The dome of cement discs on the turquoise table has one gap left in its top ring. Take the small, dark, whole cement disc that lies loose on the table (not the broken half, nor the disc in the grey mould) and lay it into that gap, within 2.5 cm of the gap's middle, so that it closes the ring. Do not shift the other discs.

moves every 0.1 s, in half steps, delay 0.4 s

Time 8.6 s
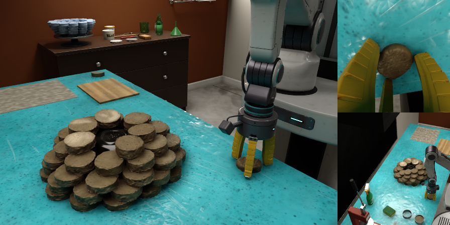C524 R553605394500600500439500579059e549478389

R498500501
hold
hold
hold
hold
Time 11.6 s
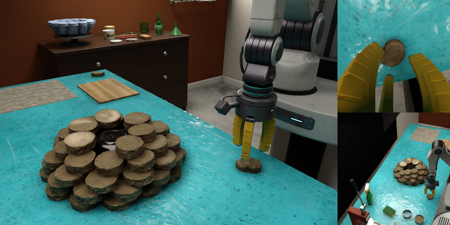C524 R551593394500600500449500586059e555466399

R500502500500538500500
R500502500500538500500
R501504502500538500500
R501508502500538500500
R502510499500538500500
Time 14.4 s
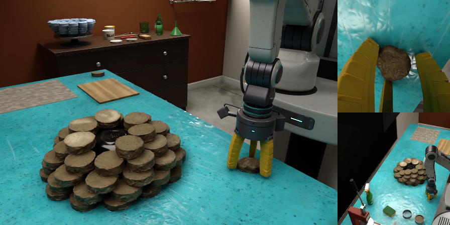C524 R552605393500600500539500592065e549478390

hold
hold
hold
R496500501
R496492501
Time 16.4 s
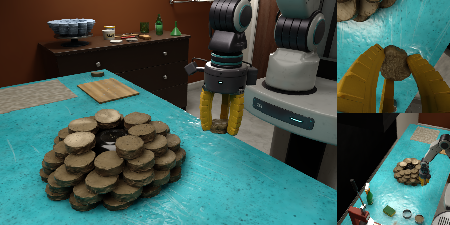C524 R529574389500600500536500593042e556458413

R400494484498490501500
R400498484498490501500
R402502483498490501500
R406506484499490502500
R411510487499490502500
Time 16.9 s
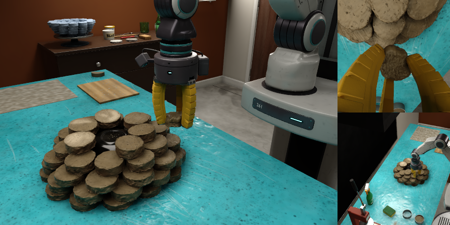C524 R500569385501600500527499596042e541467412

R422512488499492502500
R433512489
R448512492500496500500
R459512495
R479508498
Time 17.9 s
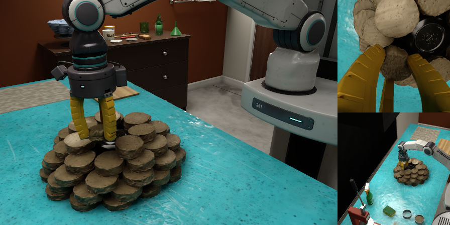C524 R464573379501600501516499599041e521495408

hold
R500496500
hold
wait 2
R501514502
R501528504
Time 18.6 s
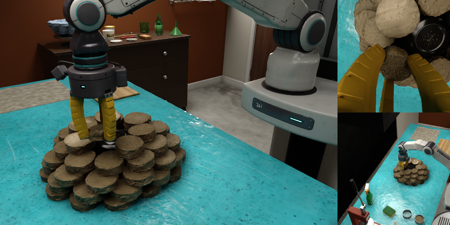C524 R464573379500600500516500599041e521494408

R503536503
R501534502
R500530500
R501524502
R502518501
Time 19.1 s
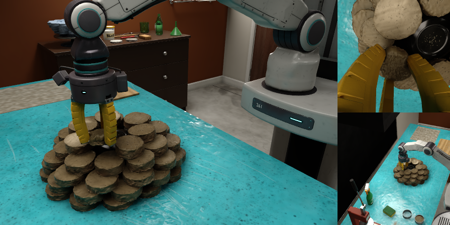C524 R464577379500600500516500599041e521495408

R501512502
R500506500
hold
hold
R501500502500500500528
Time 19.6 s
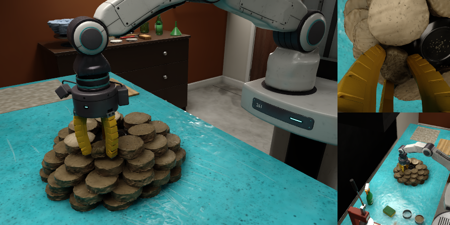C524 R464584379500600500516500599040e519499407

hold
hold
hold
hold
hold
hold
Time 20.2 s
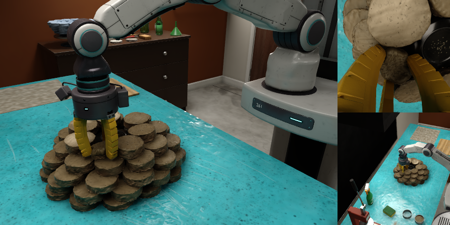C524 R464585379500600500516500599040e519499407

hold
R501496502
R501486502
R502472501
R502454501497500505500
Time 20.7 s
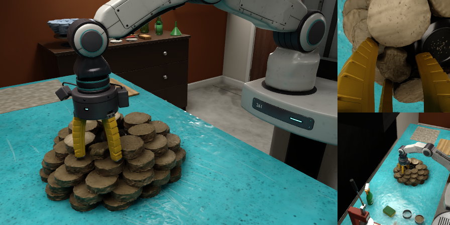C524 R464585379500600500516500599069e519499407

R505438503496500507500
R510422506492500515500
R517418510488500524500
R522426513485500529500
R525440514485500529500
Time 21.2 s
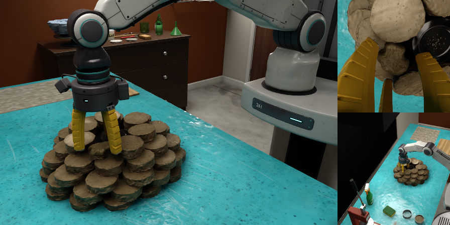C524 R465579379499600499516501599069e521495408

R525454514485500529500
R527462513483500530500
R529468515484500531500
R529470515484500531500
R530472517485500529500
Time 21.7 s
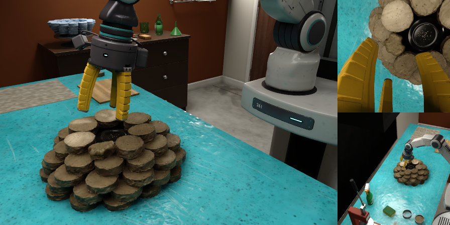C524 R469560381477597488514515598069e536470415

R530474517485500529500
R531476516483500530500
R531478516483500530500
R529480515485500529500
R525482514488500524500
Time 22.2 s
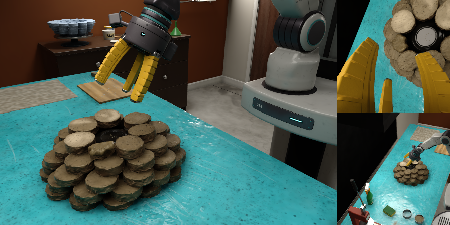C524 R477551385451583475507533594069e552456424

R520486511491500519500
R515490508494500514500
R507496504496500507500
hold
hold
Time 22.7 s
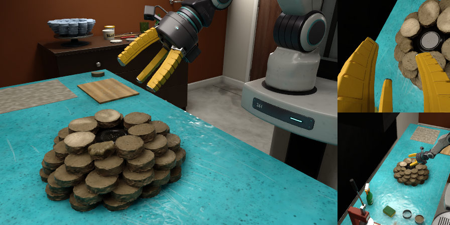C524 R486544390430562464496547588069e561451428

hold
hold
hold
hold
R496502501
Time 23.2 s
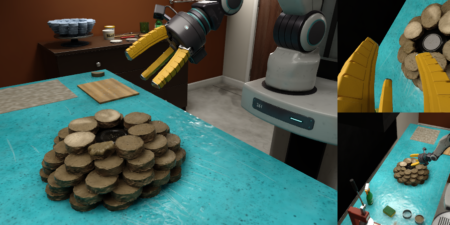C524 R488543391427557463494549587069e561451429

hold
hold
hold
hold
hold
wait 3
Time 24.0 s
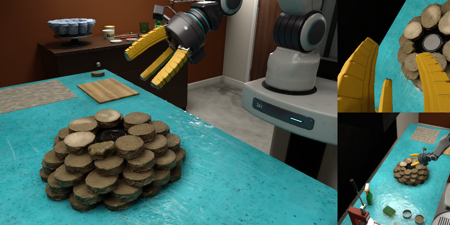C524 R487544391427557463494549587069e561451428

hold
hold
hold
hold
hold
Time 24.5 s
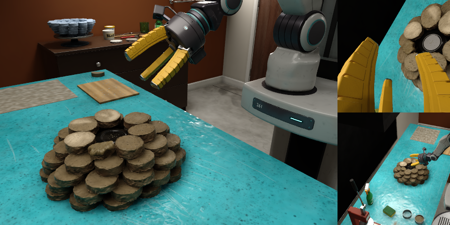C524 R487544391427557463494549587069e561451428

done
